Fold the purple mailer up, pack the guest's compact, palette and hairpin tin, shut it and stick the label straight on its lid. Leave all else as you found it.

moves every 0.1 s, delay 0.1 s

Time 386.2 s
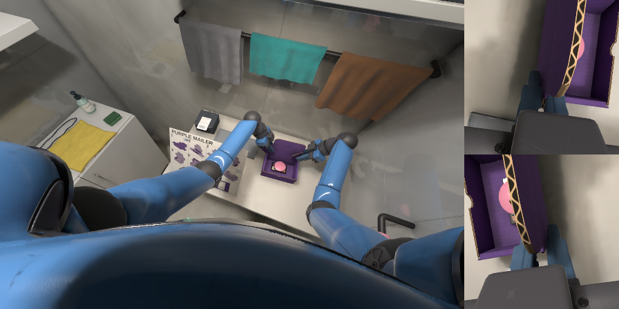C562 R586691348452587515530500595009e576644270 L554691359552584484470500405007e481632301

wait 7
R499500500
hold
hold
L500500500500500500539
hold
hold
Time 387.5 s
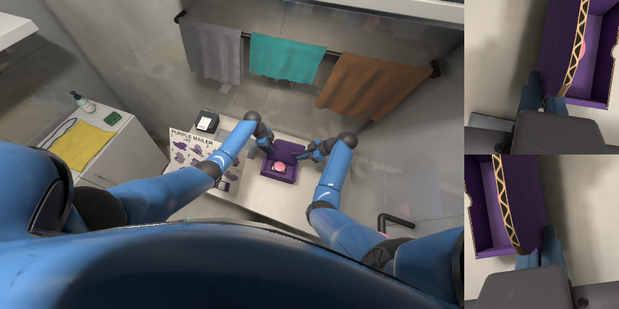C562 R586691348452587515530500595007e576644270 L554691359552584484470501405007e481632301

hold
hold
R500500500
hold
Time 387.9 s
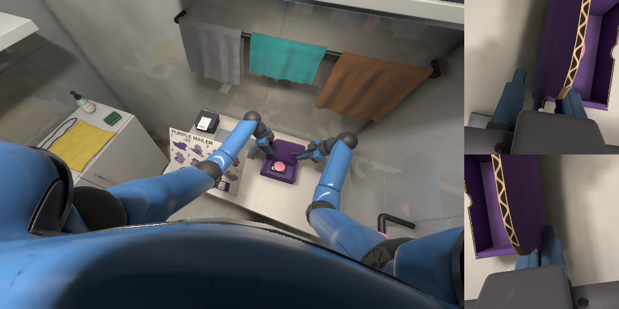C562 R586691348452587515530500595007e576644269 L554691359552584484470500405042e481632301

hold
L491496502
L476490507500499500500
L468480511
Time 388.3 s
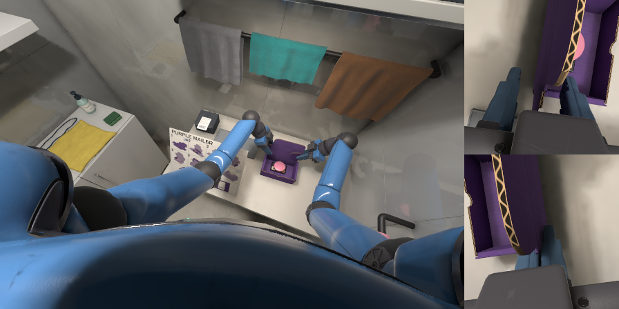C562 R586691348452587515530500595007e575644270 L551690359552584484470500405046e480633301

L470468512
L479469515
L492482523
L504495527
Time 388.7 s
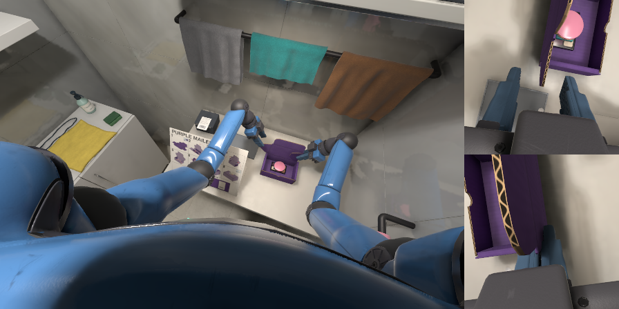C562 R586691348452587515530500595007e576644270 L540678366552584485471501404046e475634302

L510504525
L508516518
L504529508
L500530499
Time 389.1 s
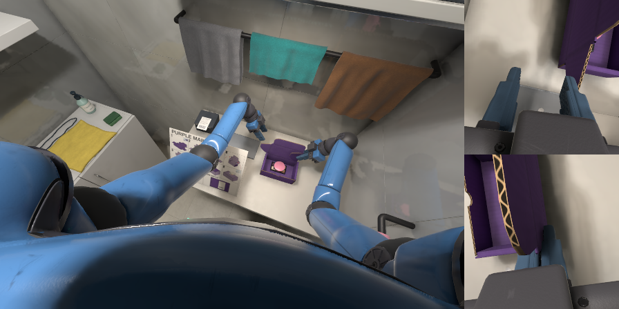C562 R586691348452587515530500595007e576644269 L543685375552584484470500404046e479623313

L498517493
L497506488
L495502481
L497501475
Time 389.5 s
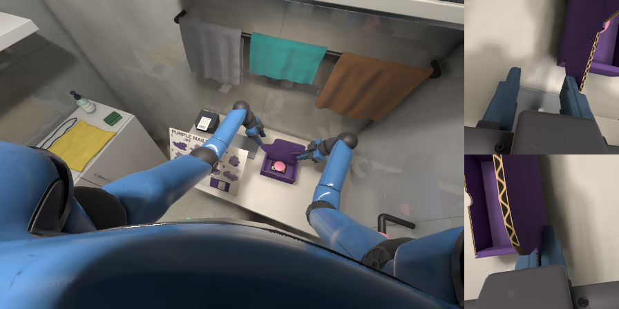C562 R586691348452587515530500595007e576644269 L542690371552584484471500404045e478626310

L502502473
L510502475
L518503479
L522503486
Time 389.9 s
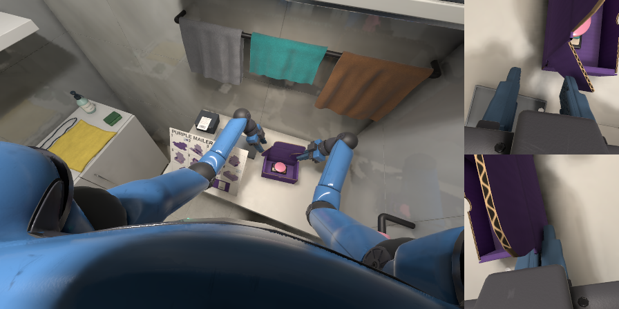C562 R587691348453587515530500595007e576644270 L545691360552584484470501404046e477635299

L522502492499500500500
L519500498
L515499502
L509499503
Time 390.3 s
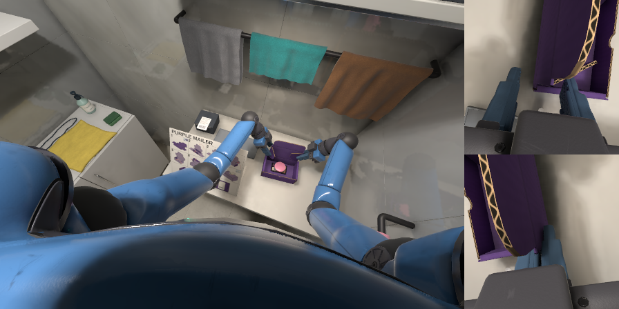C562 R586691348452587515530500595007e576644270 L552691358552584483470500405046e479633300

L504499501
hold
hold
L500500500
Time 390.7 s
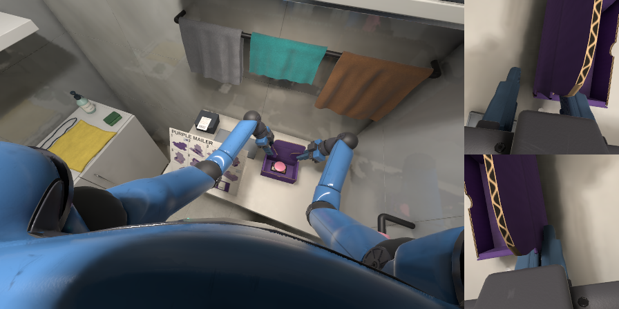C562 R586691348452587515530500595007e576644269 L554691359552584484470500405046e481632301

L499500500500500500460
L496500501500500500460
L497500500500500500460
L501500499
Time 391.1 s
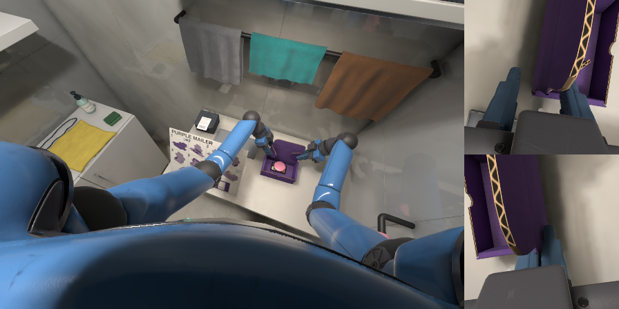C562 R586691348452587515530500595007e576644269 L553691359552584483470500405042e481632301

L503500499500500500466
hold
hold
hold
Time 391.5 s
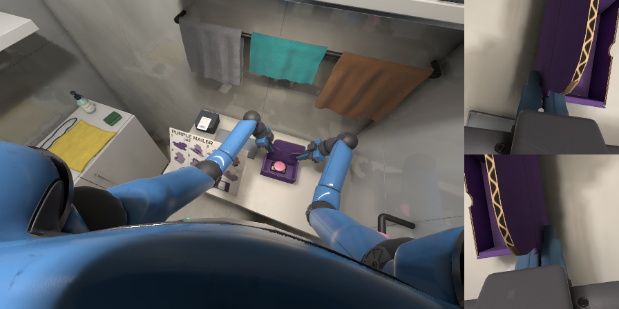C562 R586691348452587515530500595007e576644269 L554691359552584483470499405007e481632301

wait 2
L500500499501500500540
L500500499501500500540
L500500500500500500540
L501500500500500500540
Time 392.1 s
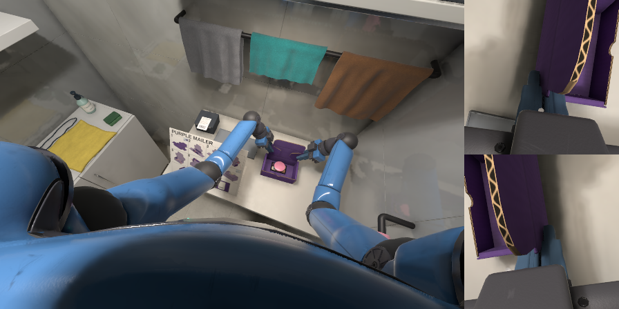C562 R586691348452587515530500595007e576644269 L553691358552584484470500405015e481632301

L501499500500499500540
L500499500500499500533
L500500500500500500500
hold
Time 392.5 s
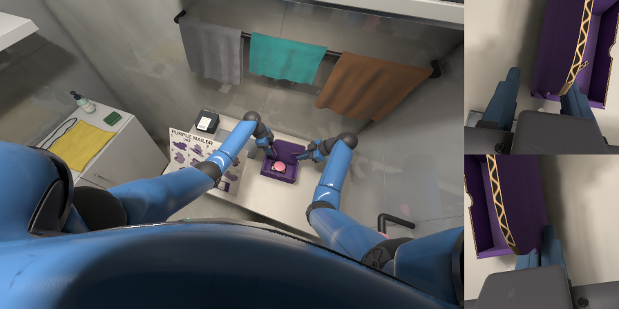C562 R586691348452587515530500595007e576644269 L554691358552584484471500404048e481633300

hold
hold
L499500500
L497500500
L491500500
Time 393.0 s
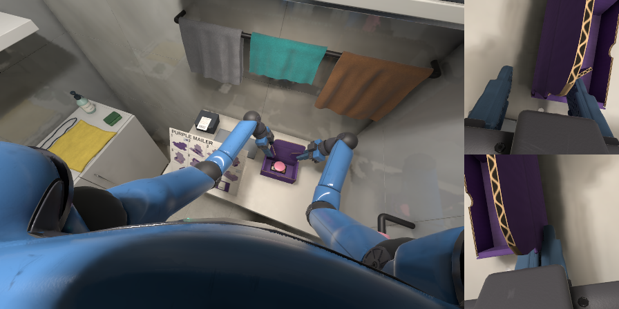C562 R586691348452587515530500595007e576644269 L553691358552584484470500404062e481633301

L483499500
L479499501
L478499503
L484488510503499503500
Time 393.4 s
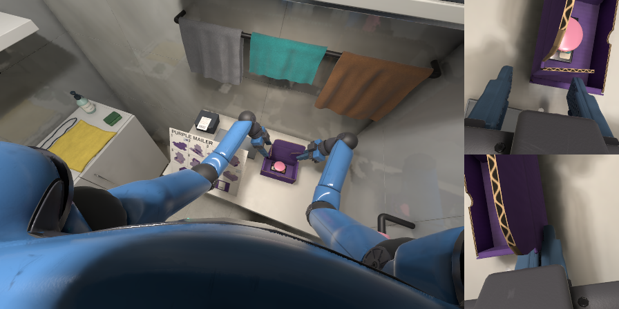C562 R586691348452587515530500595007e576644269 L547691359552584484471500404062e477635299

L492469519509498508500
L500456526513498512500
L503452527515497513500
L513456522516497514500
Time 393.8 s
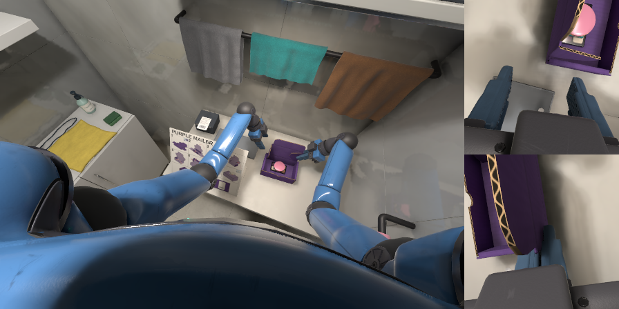C562 R586691348452587515530500595007e576644269 L543677368541591498473510404062e480633301

L527464514516497515500
L539471506516497515500
L546478501516497514500
L547491494513497511500
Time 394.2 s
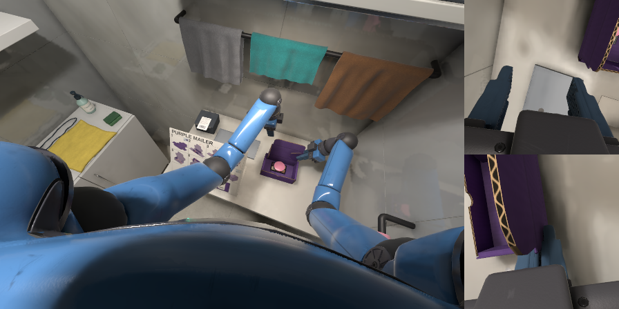C562 R586691348452587515530500595007e576644269 L553663373522596519473525407062e491626302

L545509486508498507500
L530515480504499504500
L509507477
L495502475
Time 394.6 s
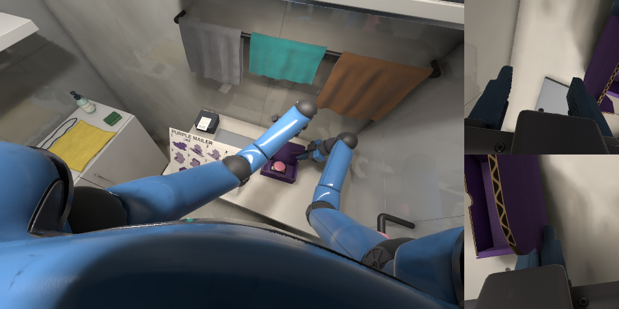C562 R586691348452587515530500595007e575644269 L571664367509594533472534410062e504621296

L490504475
L491510474
R501500500500500500500 L491519473
L493525478
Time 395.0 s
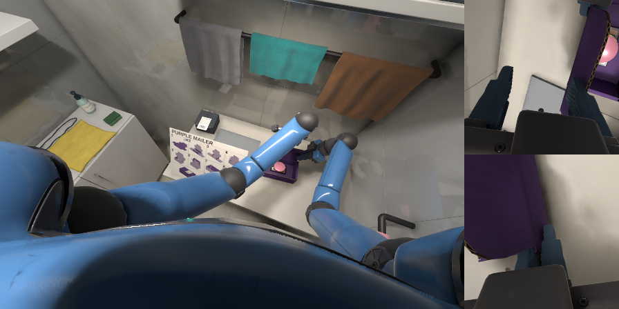C562 R586691348452587516530499596007e576644269 L569666358510594533473535410061e501627291

L496525490
L498519499
L499513501
R501500501 L499504501
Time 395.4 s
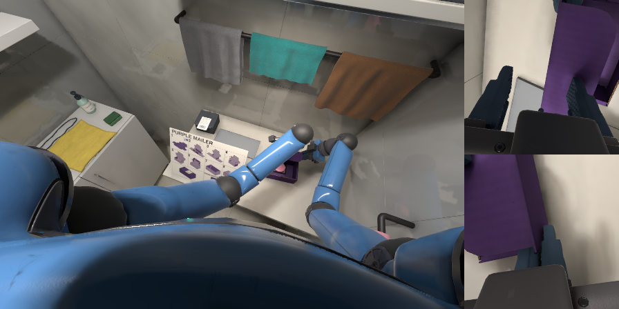C562 R586691348452586516529499596007e576644269 L567674353510594533473535410062e498632287

L499492501
L500484504
L502480511
L503484512
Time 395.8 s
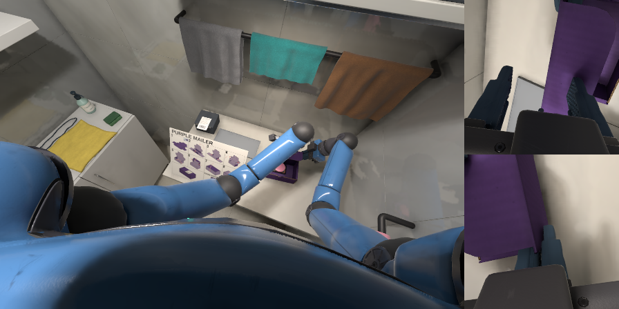C562 R586691348452587515530500596007e576644270 L568670354510594533473534410062e499630289

L502493507
L501498502
hold
hold
